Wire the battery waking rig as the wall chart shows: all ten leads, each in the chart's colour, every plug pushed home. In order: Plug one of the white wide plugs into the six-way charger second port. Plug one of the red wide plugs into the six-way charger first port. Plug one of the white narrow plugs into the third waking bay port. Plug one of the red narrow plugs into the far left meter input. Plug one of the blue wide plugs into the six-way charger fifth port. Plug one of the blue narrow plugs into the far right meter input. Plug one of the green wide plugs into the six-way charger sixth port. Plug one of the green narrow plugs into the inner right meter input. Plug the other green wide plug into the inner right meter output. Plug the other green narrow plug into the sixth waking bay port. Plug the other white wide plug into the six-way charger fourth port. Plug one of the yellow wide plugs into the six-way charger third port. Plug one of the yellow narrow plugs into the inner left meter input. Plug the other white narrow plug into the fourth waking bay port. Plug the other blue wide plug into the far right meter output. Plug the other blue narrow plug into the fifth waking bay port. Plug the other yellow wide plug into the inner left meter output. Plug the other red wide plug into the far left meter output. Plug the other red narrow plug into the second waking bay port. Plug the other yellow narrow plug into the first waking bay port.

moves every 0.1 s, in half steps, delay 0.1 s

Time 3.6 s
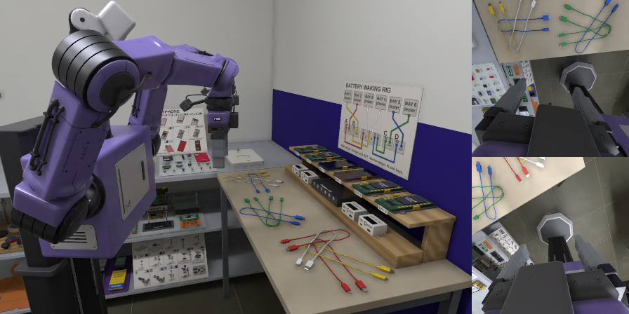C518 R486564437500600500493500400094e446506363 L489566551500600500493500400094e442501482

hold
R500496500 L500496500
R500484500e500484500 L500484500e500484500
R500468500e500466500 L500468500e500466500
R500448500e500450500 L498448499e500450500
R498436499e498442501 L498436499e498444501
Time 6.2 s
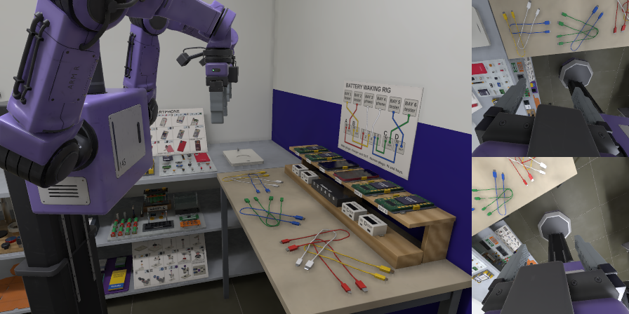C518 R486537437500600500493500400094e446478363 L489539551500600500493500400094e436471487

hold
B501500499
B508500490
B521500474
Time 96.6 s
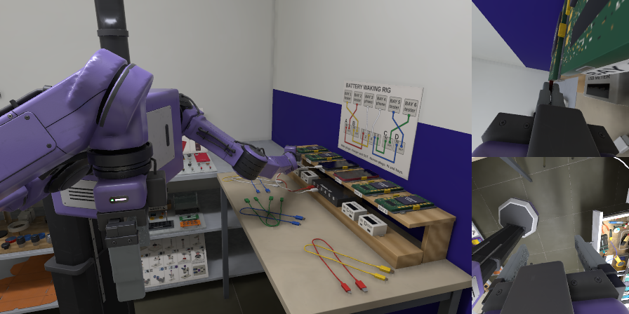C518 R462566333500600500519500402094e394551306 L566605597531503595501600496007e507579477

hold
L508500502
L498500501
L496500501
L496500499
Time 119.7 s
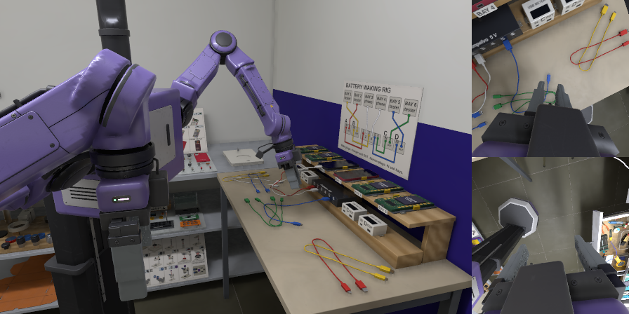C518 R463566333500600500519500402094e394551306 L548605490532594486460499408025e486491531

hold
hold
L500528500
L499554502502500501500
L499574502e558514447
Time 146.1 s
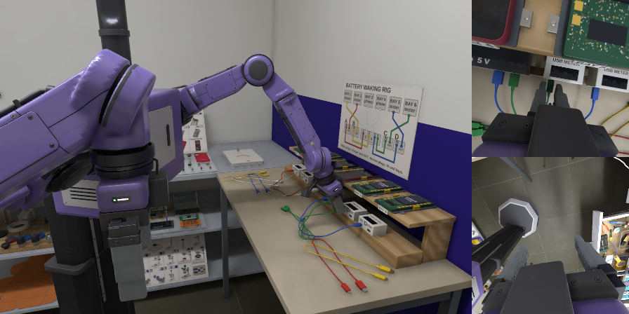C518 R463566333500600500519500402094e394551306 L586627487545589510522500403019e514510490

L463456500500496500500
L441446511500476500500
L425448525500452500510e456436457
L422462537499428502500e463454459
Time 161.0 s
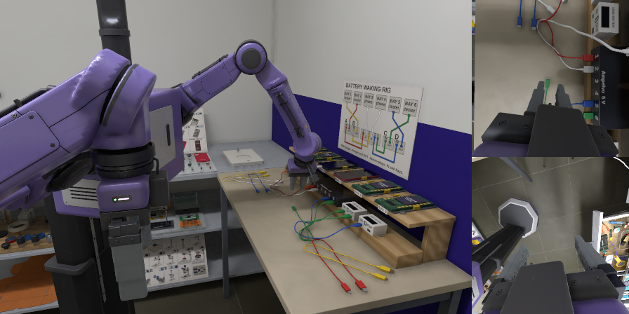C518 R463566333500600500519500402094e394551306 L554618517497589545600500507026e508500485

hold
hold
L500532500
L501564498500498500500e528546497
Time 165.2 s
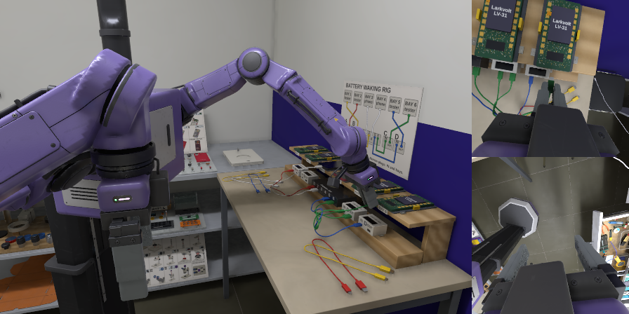C518 R463566333500600500519500402094e394551306 L595603449544589510522501402012e511506481

hold
hold
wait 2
L506500502
L510500503
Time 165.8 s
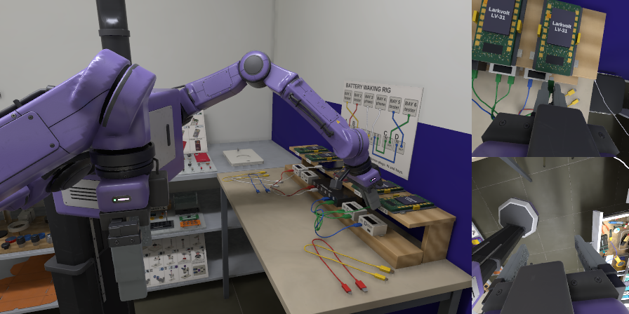C518 R463566333500600500519500402094e394551306 L596604450544589510522500402012e513509481

L515500504
L517500505
L517500505
L519500505
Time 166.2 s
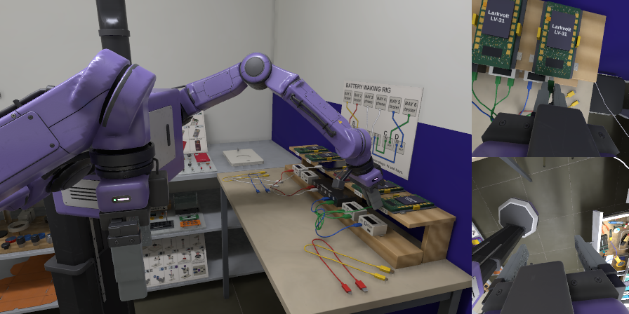C518 R463566333500600500519500402094e394551306 L598604450544589510522500402012e513510481

L517500505
hold
hold
hold
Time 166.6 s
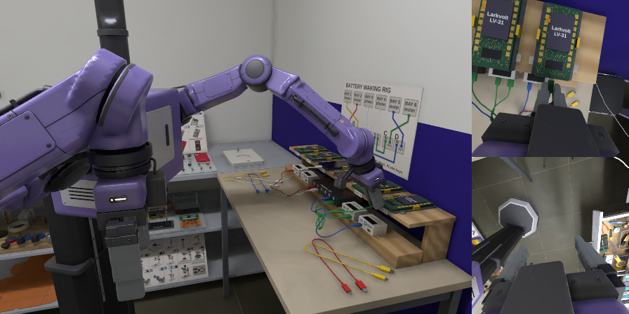C518 R462566333500600500519500402094e394551306 L599604450543590510522500402012e514512482

L517500505
L521500506
L523500506
L525500507
L521500506
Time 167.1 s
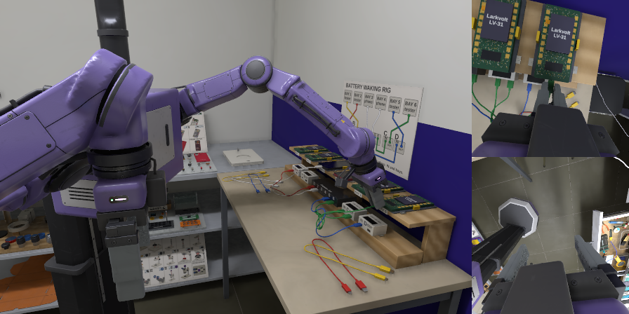C518 R462566333500600500519500402094e394551306 L600604450543590510522501402012e515513482

hold
hold
hold
L510500503
L499500502
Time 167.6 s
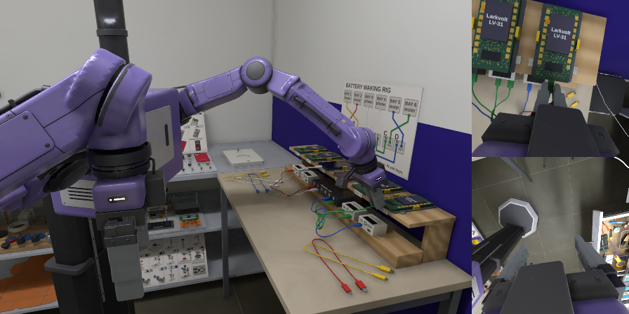C518 R462566333501600500519500402094e394551306 L600604450542590510522501402012e515513482

L496500501
hold
hold
hold
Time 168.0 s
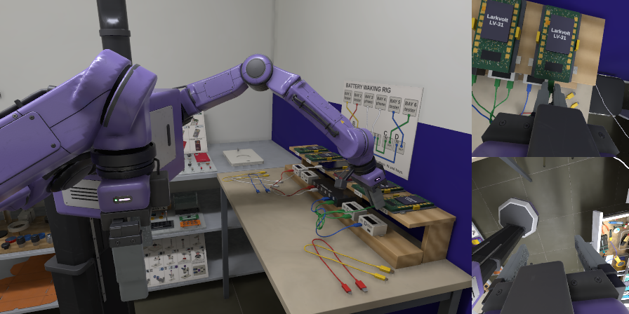C518 R463566333500600500519500402094e394551306 L600604450545589510522500402012e514511481

hold
L498500499499500502510
L498500499499500502507
hold
hold
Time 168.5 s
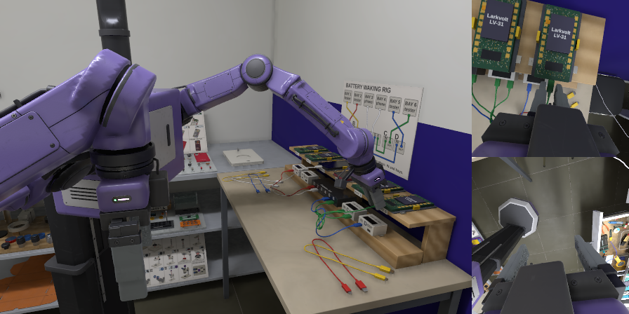C518 R463566333500600500519500402094e394551306 L599604450544589510522500402019e514511482

L488488497
L469468494
L442442501
L416424521501502498500e445400528
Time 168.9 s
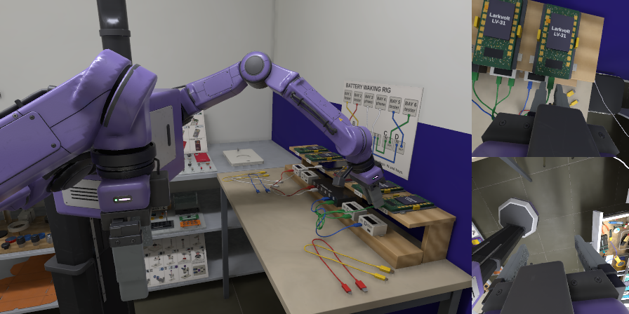C518 R463566333500600500519500402094e394551306 L597602450544589510522500402019e513509482

L407426553502504501510e434394553
L411444592502508501500e433406577
L425468625501510502500e441428596
L440490643499514502500e447450610
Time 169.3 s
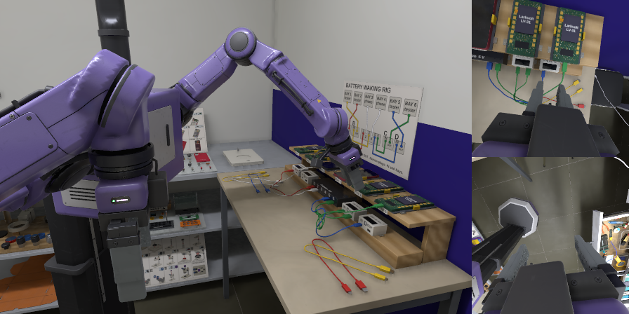C518 R463566333500600500519500402094e394551306 L583591459545589509519500402029e503493488

L450502652499516502500e454468618
L456508654499518502500e454484624
L458508654499518502500e450496631
L459508652499518502500e444510638
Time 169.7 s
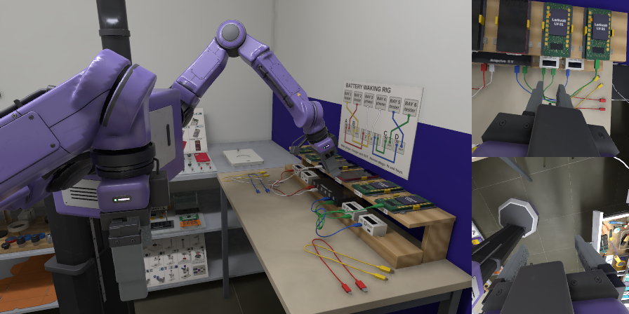C518 R463566333500600500519500402094e394551306 L575590483546589505510500400029e495486506

L459510652502520501500e434524644
L459510652502522501500
L460512647502522501500e421544630
L461512635499520502500e433520577
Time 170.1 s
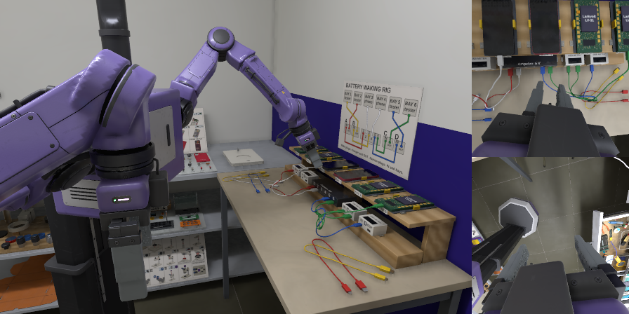C518 R463566333500600500519500402094e394551306 L568591508546589499498500400029e484489529

L464512625499518502500e457488515
L468508620501516502500e477468477
L474504619502516499500e489468470
L475502624502516499500e495480482
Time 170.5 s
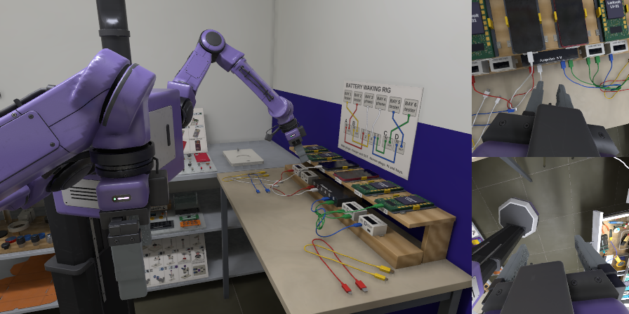C518 R463566333500600500519500402094e394551306 L562594528544590494488499401029e475490538

L470506635502518499500e497496497
L467514644501518498500e498512516
L464526648501520498500e499530535
L465540644501518498500e504546547
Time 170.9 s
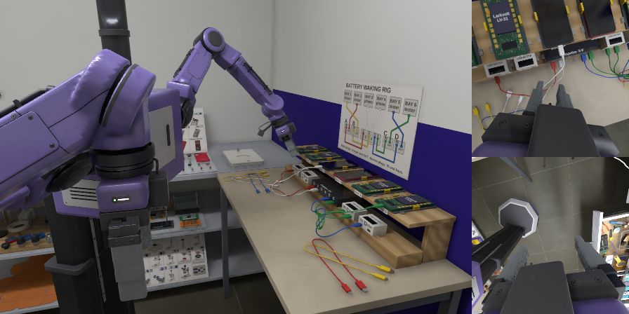C518 R463566333500600500519500402094e394551306 L557595550544589490478500402029e474488537

L464558640500518500500e516560550
L466574632502514501500e527570547
L469584622502510501500e535578540
L474586605502506499500e536580535
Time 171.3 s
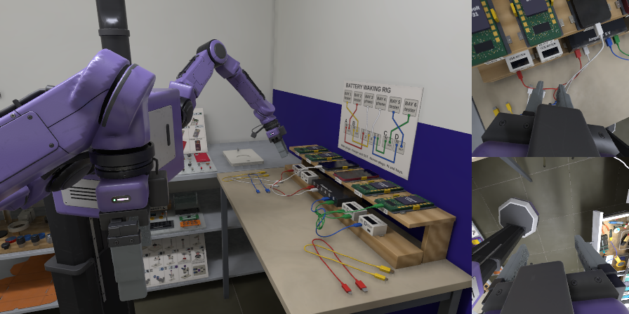C518 R463566333500600500519500402094e394551306 L551604572543589486469500405029e476497545

L477578585e529574531
L483560562
L488536536
L496516515500500500500
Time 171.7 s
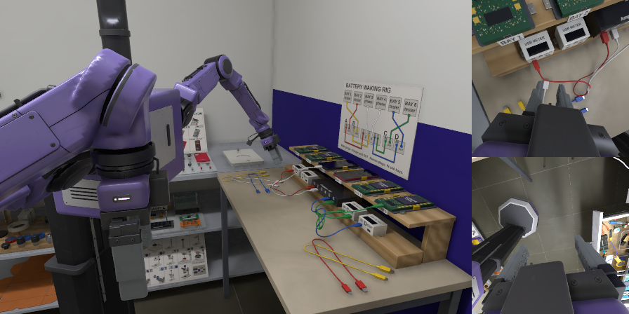C518 R463566333500600500519500402094e394551306 L548616586543589485467500406029e481509550

hold
hold
hold
L500532500
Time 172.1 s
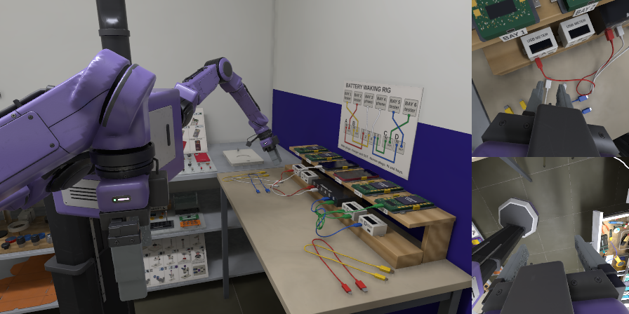C518 R463566333500600500519500402094e394551306 L547618587543589485467500406029e481512551

L500564500
L498598499
L500608500
L500598500
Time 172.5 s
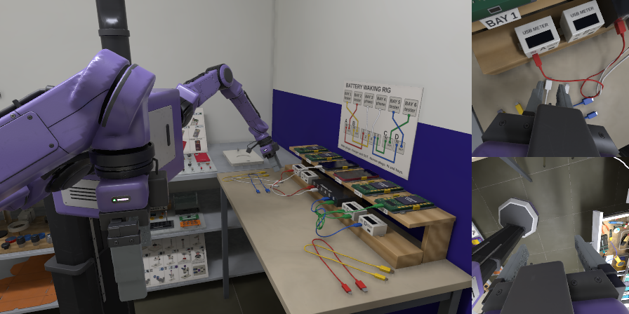C518 R463566333500600500519500402094e394551306 L548628587543589485467500406029e482518553

L498576499
L498544501
L498522501
hold
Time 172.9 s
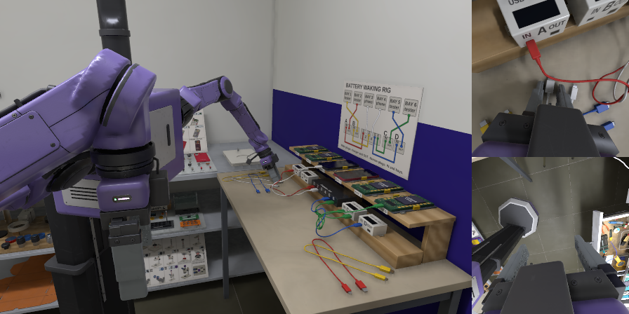C518 R463566333500600500519500402094e394551306 L547640587543589485467500406029e481529557

hold
hold
L500500500500500500471
hold
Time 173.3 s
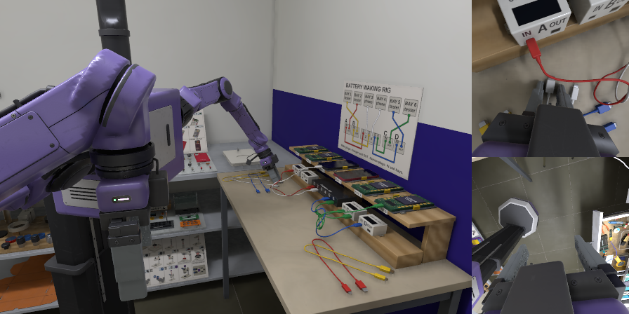C518 R463566333500600500519500402094e394551306 L547640587543589485467500406027e481530557

hold
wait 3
L488478499
L471452494501500504500
L445426483506498516500
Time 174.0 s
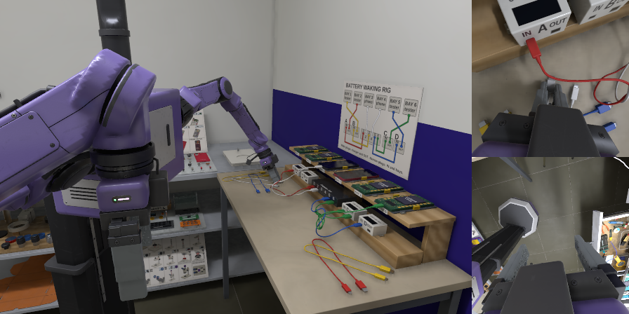C518 R463566333500600500519500402094e394551306 L547640587543589485467500406016e481529557

L417414469510496532500
L397410451514492541500
L389416437513488543500
L386438417511486542500e540386382
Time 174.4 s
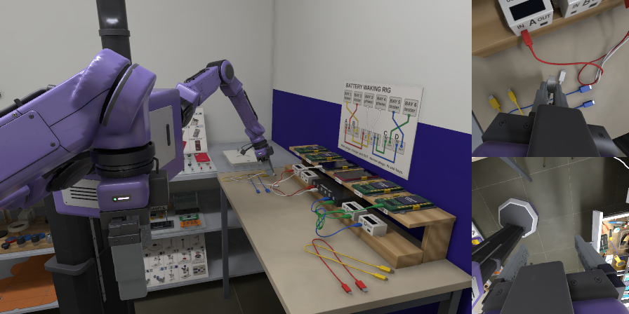C518 R463566333500600500519500402094e394551306 L536627583532594490469501405016e483510549

L385466405510484540500e541414387
L389500391507484537500e542444399
L397524383506482533500e541470416
L415538371503482526500e543486425
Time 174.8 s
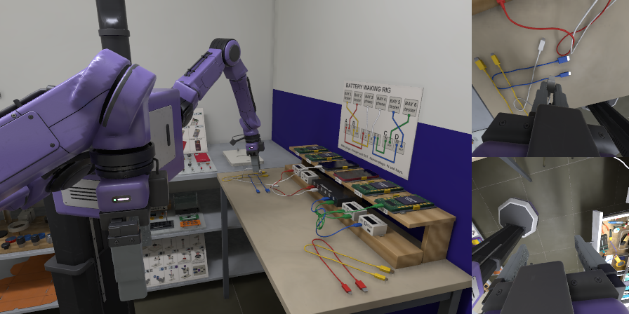C518 R463566333500600500519500402094e394551306 L518620569511599498477501403016e489494532

L434542360502482521500e545496427
L460536350502480517500e543498427
L480528345501480513500e538498421
L503518343500480506500e532496420
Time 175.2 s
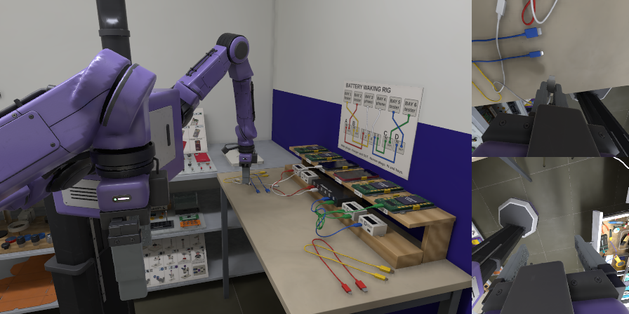C518 R463566333500600500519500402094e394551306 L507626547499600501487501401016e496492520

L522512344498480499500e524496419
L543504350498480493500
L565496360499480487500
L593482386499480481500
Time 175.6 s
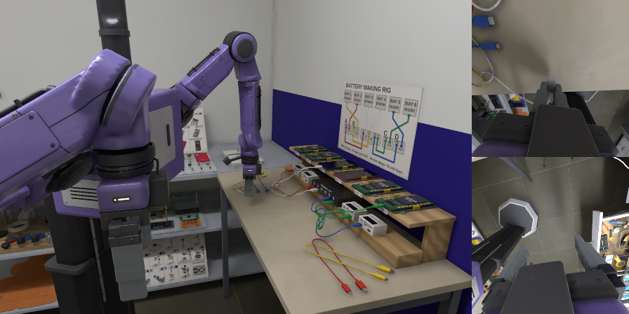C518 R463566333500600500519500402094e394551306 L509628522497600501499501400016e501492506

L620470418500482477500
L640462457500482471500
L651458487501484467500
L655460511502484463500
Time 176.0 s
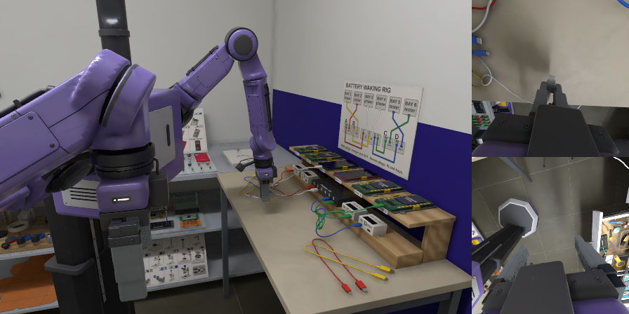C518 R463566333500600500519500402094e394551306 L526625507508600502510501400016e501490492

L654464529505486460500
L651480541508486455500
L646496550509488453500
L632518548509492461500e526558627
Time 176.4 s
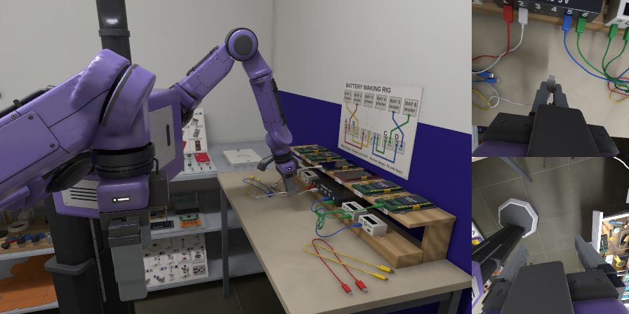C518 R463566333500600500519500402094e394551306 L551620510528596505518500402016e502491495

L614536545505494472500e533572598
L588544534504498485500e535570555
L563542521e531558525
L536528512e520538510
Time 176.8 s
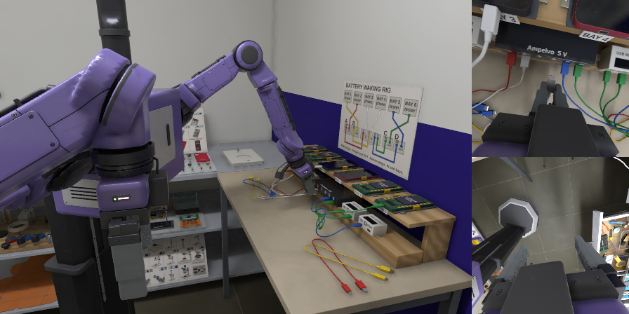C518 R463566334500600500519500402094e394551306 L570624516544589510522500402016e507501511

Le509518505
L505504504501500498500
L501500502
hold
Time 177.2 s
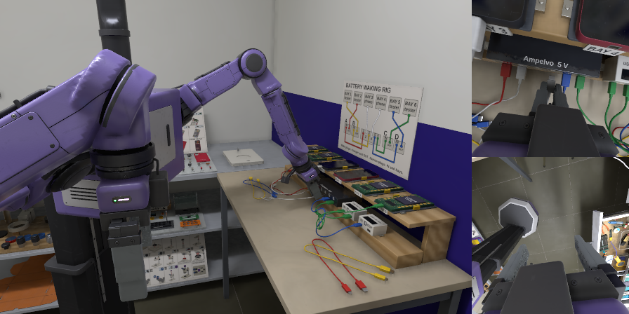C518 R463566333500600500519500402094e394551306 L575628518545589511522501402016e509505512

hold
L504500501
L510500503
L514500504
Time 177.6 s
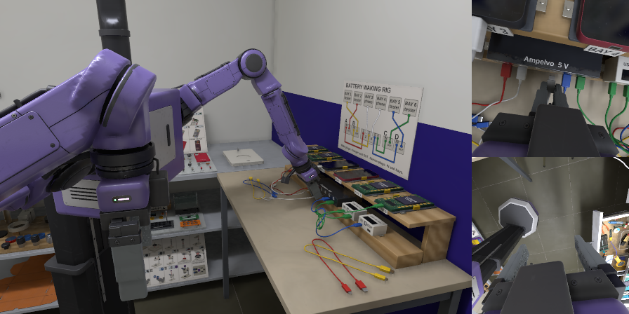C518 R463566333500600500519500402094e394551306 L575628518545588511522501402016e509505512

L517500505
L520500503
L518500503
L516500502
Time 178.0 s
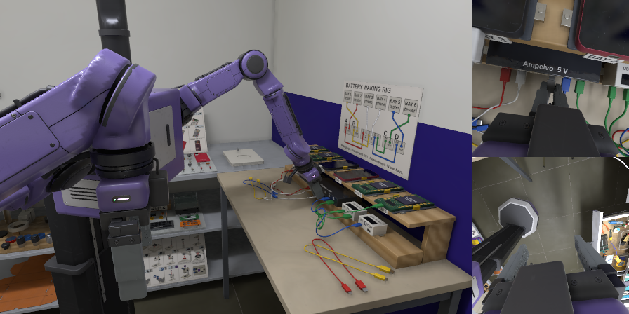C518 R463566333500600500519500402094e394551306 L577628518545589511522501402016e510506509

hold
hold
hold
L515500504
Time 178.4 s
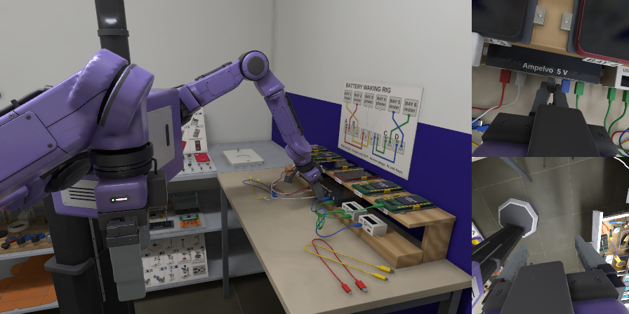C518 R463566333500600500519500402094e394551306 L577628518545589511522500402016e511507507

L521500506
L525500507
L527500507
hold
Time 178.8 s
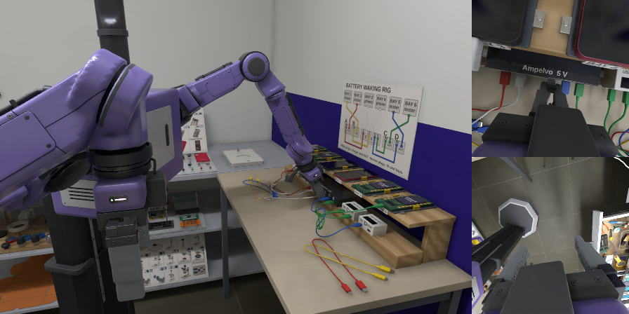C518 R462566333500600500519500402094e394551306 L579628519544589510522500402016e512507505

hold
hold
hold
L508500502
L498500499
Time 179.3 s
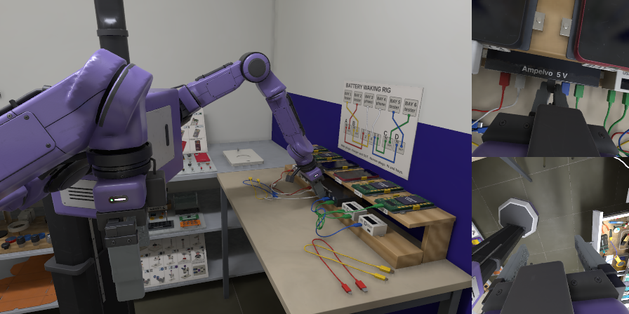C518 R462566333500600500519500402094e394551306 L579628519544589510522500402016e512507503

L496500499
hold
hold
hold
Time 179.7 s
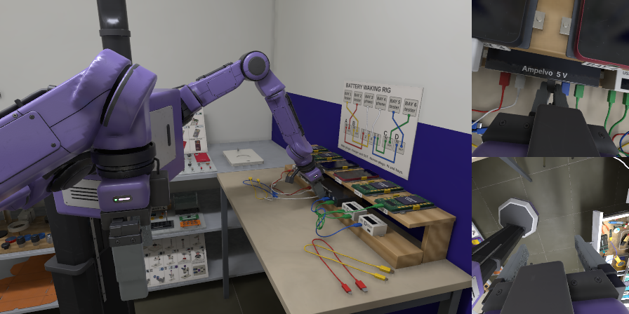C518 R463566333500600500519500402094e394551306 L579628519545588511522501402016e511507508

hold
hold
L498500499500500500510
L498500499500500500504
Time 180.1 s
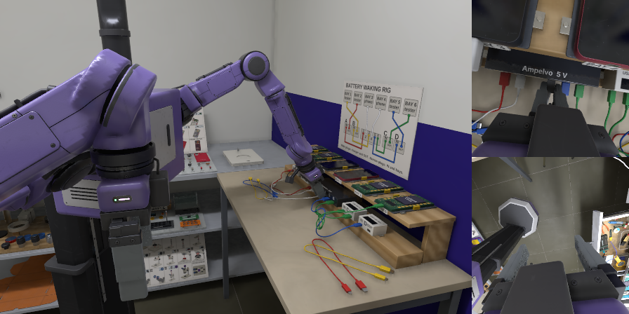C518 R463566333500600500519500402094e394551306 L579628519545588511522501403016e511507508

hold
hold
L488488499
L472464497
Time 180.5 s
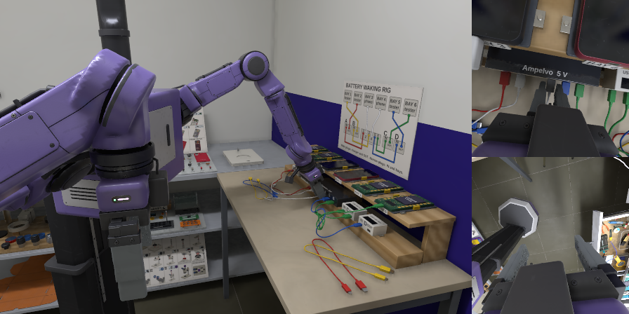C518 R463566333500600500519500402094e394551306 L578628519546588511522501403020e511507508

L445444504499490504500
L421434518495472509500
L405442538493450517540
L405454553490432522540e490480309
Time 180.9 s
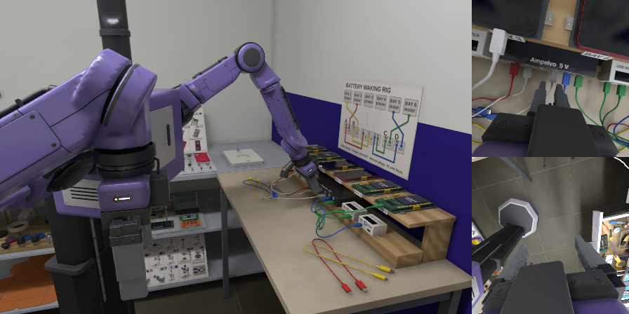C518 R463566334500600500519500402094e394551306 L571621519543589512527500404020e506499506

L413466559487420524540
L422476560483414524540
L427484563481412524533
L426490565477412523500
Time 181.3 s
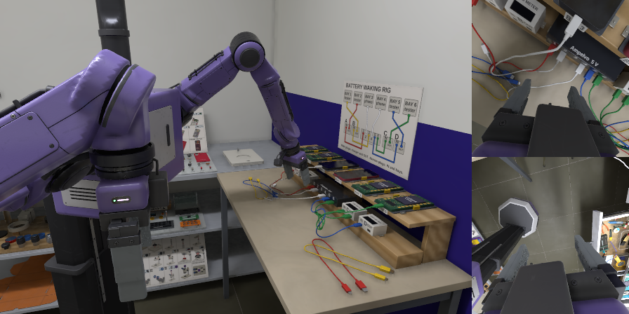C518 R463566333500600500519500402094e394551306 L557615528526595519562499422091e505497480

L428492567476412518500
L426494567475414516500e519514536
L426494567474418512500e516506556
L424494566475426508500e511500567
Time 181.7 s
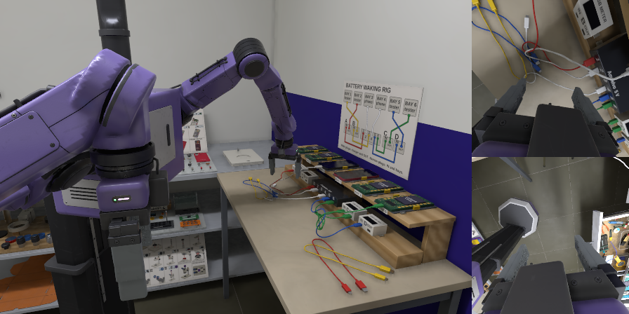C518 R463566333500600500519500402094e394551306 L545613538507599514592499460094e508501479

L432494560478438504500
L440494552483452502500
L457496536489468501500
L476498520
